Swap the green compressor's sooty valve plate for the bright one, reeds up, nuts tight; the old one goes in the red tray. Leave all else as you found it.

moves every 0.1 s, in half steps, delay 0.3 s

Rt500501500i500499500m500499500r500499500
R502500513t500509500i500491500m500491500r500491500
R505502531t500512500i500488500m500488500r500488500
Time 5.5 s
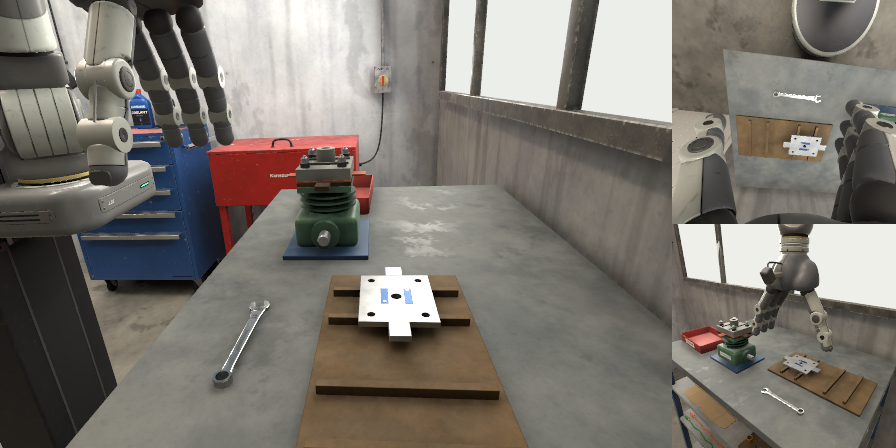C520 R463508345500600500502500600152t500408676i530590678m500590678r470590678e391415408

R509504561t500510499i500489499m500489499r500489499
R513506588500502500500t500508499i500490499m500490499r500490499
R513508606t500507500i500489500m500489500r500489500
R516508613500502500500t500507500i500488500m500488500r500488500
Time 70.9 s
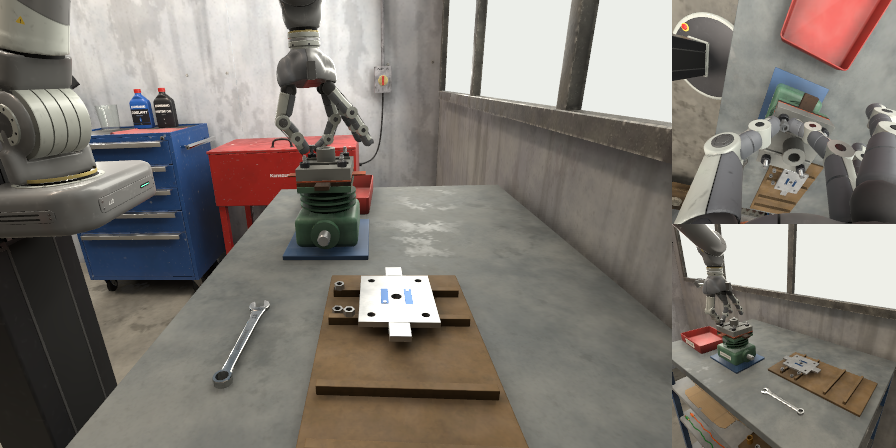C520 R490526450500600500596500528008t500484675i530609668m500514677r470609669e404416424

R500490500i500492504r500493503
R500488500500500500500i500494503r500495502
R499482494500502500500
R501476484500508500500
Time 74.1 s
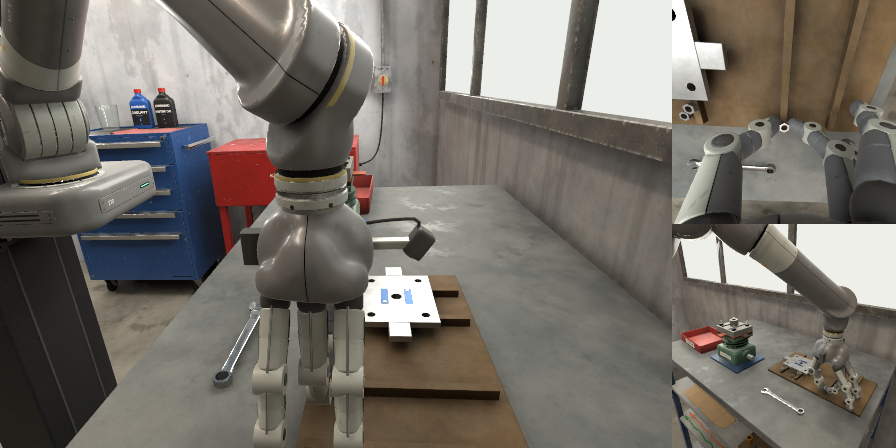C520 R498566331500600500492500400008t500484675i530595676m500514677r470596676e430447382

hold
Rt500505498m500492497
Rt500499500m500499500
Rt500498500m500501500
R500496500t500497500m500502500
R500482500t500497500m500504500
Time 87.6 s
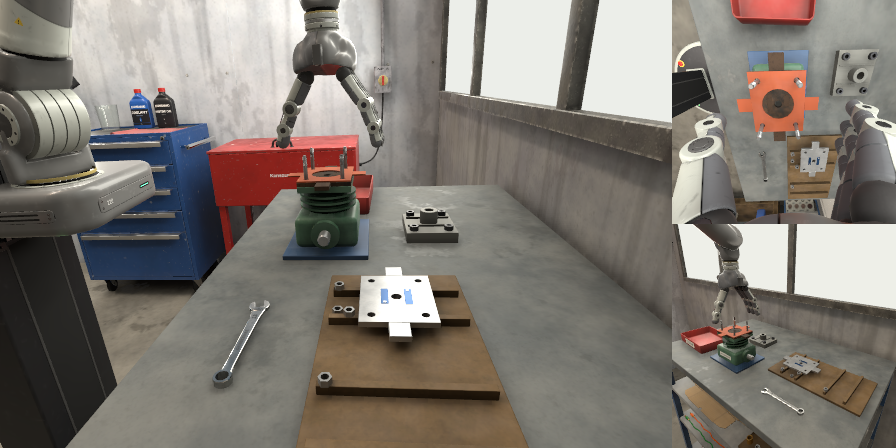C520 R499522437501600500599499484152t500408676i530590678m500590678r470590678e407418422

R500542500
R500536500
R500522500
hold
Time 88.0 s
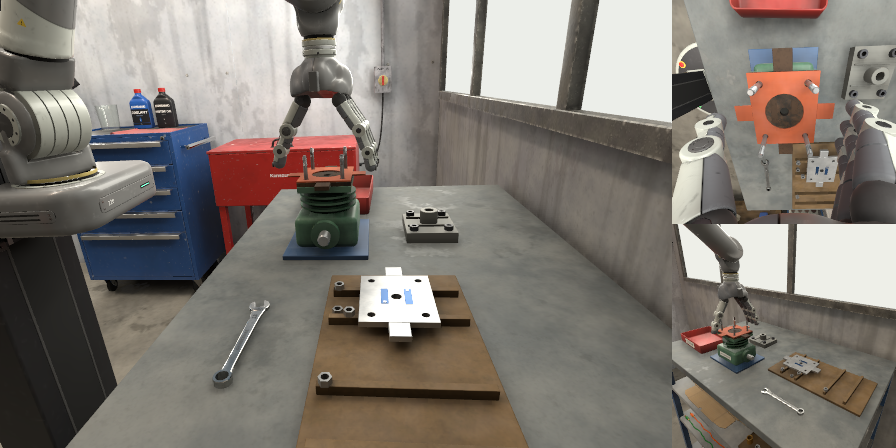C520 R497532437500600500599500483152t500408676i530590678m500590678r470590678e410419420

hold
hold
R500500500
Rt500507500i500493500m500493500r500493500
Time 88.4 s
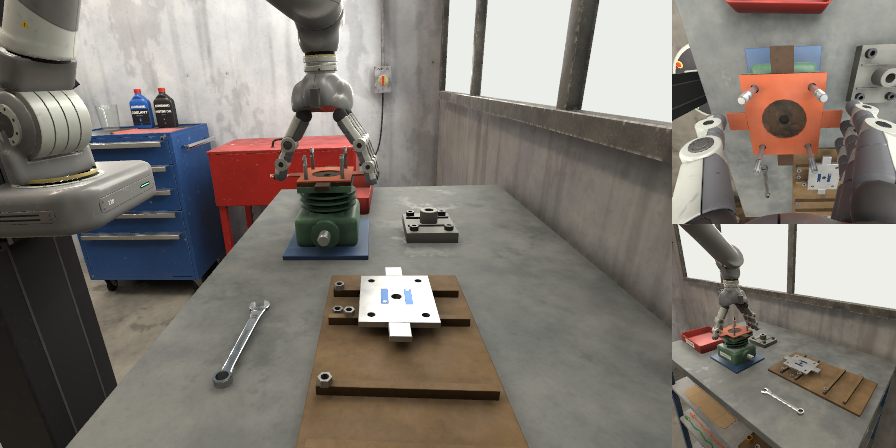C520 R497537437500600500599500483152t500408676i530590678m500590678r470590678e413420420

Rt500506501i500499500m500499500r500499500
Rt500504501i500499500m500499500r500499500
Rt500505503i500498501m500497502r500498501
Rt500508503i500494502m500494502r500494502
Ri500495501r500495501
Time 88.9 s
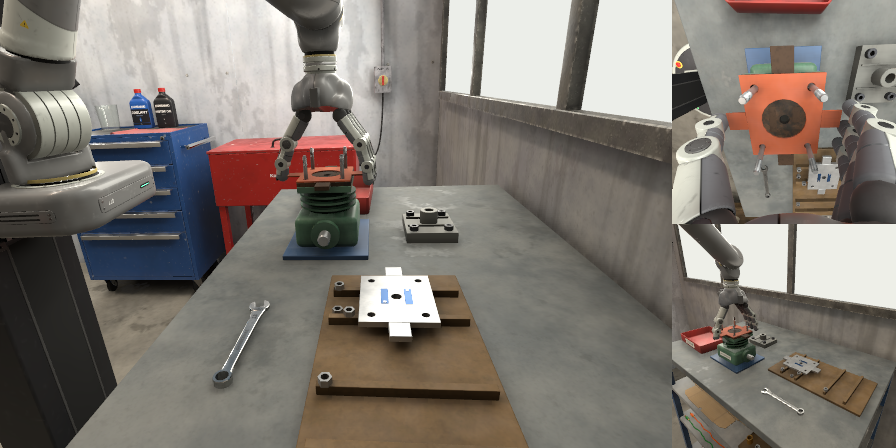C520 R497537437500600500599500483151t500413677i530586679m500587678r470586679e413420420

hold
Rm500494502
hold
hold
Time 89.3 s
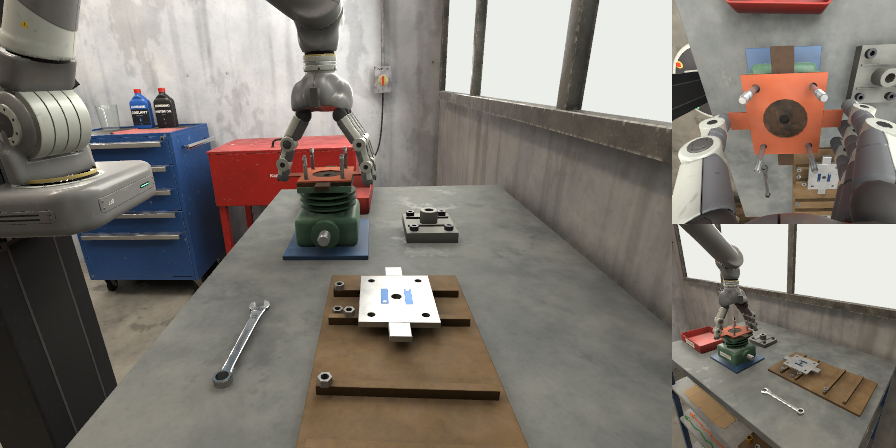C520 R497537437500600500599500483149t500415678i530585679m500587679r470584680e413420420

R500488500
R500474500
R500468500
R500468500i500496501
R500468500
R500468500
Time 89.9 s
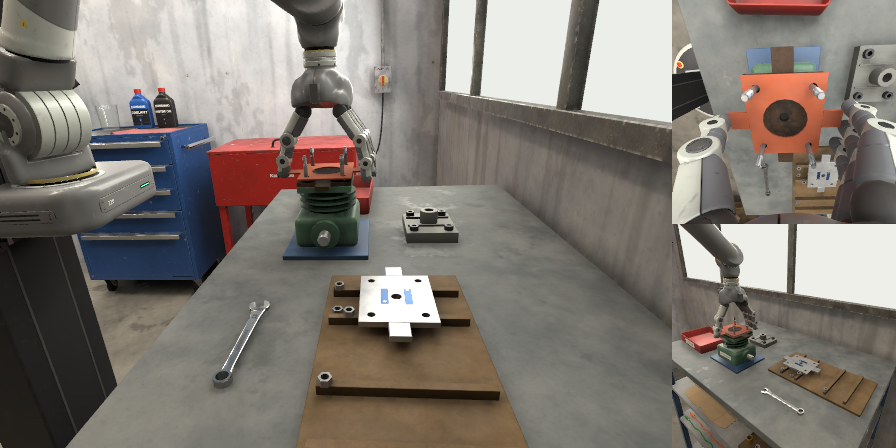C520 R497536437500600500599500483149t500415678i530585679m500587679r470582680e411420420

R500468500m500494501
R500468498
R502470486500506500500
R504476466500514500500
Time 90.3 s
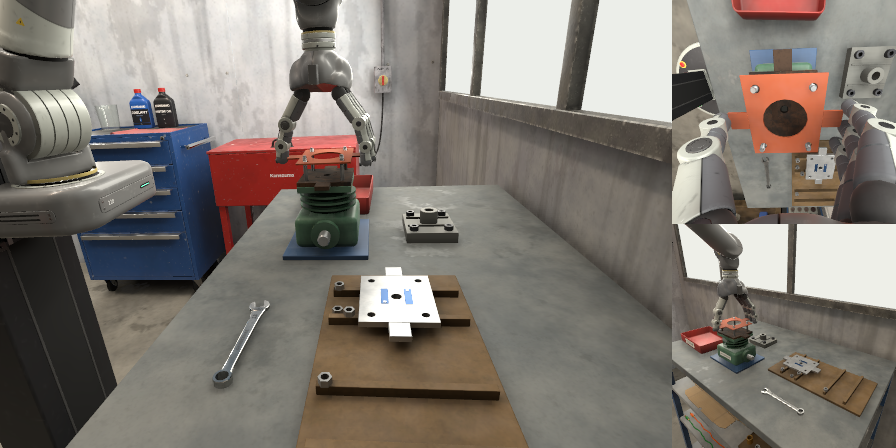C520 R497527437500600500599500483149t500415678i530584679m500587679r470582680e408418421

R507488438500524500500
R511496417500532500500
R513502403500536500500e509508471
R514504399500538500500e514510466
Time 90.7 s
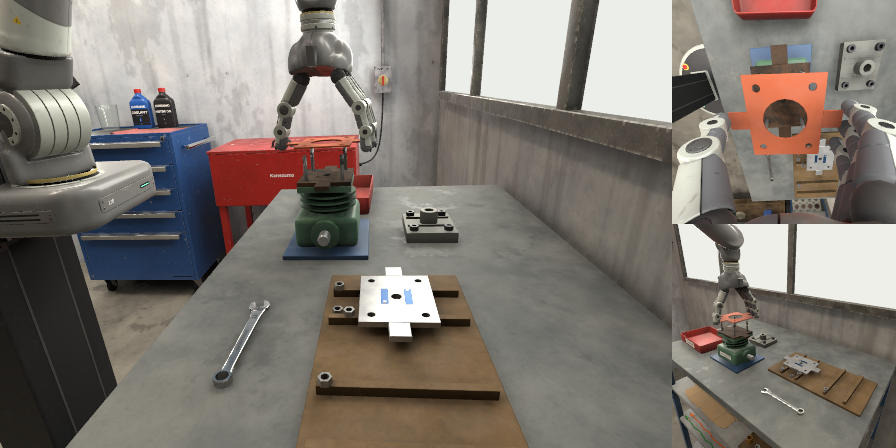C520 R498521433500600500598500478149t500415678i530584679m500587678r470582680e406417422

R515510397500538500500
R515516397500538500500
R514524401498538500500
R513532403498536500500
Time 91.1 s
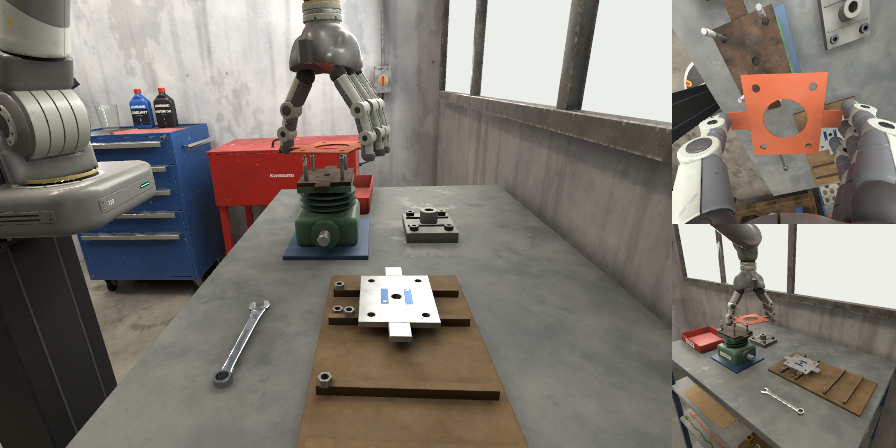C520 R501521413500600500588500453149t500415678i530584679m500587678r470582680e408419416

R513538407498534500500
R513540407498536498500
R513542407500536498500
R513542407500534500500
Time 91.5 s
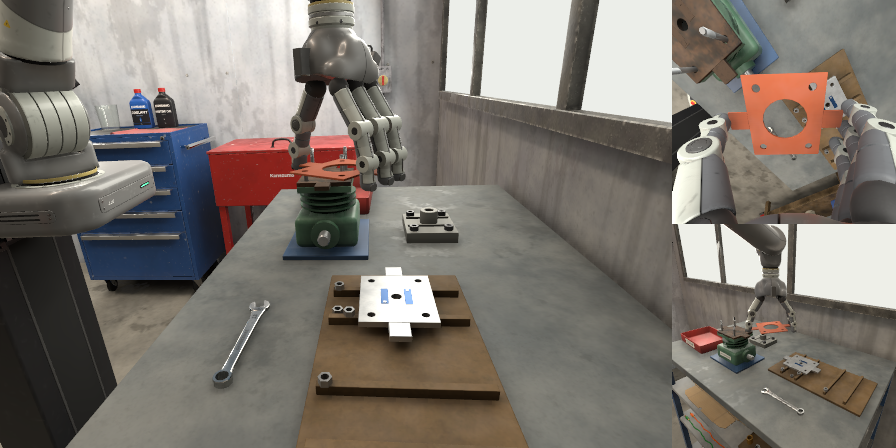C520 R504526390500600500571500429149t500415678i530584679m500587678r470582680e414423409

R513544407498534500500
R512544409498534498500
R512542409498536498500
R513542407498536500500e529548452
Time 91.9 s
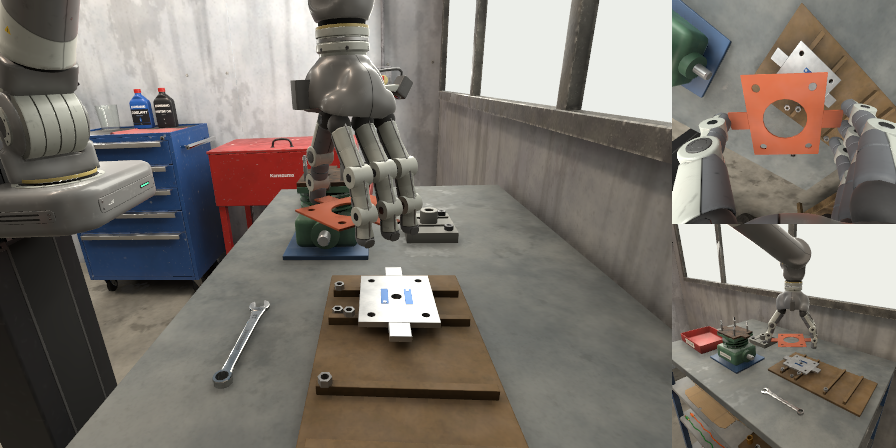C520 R507536369499600501549501413149t500415678i530584679m500587678r470582680e421430400

R513542407498534500500t500506501i500496501m500493502r500499500
R511542406500534498500
R513540407498536498500
R512542411498534500500
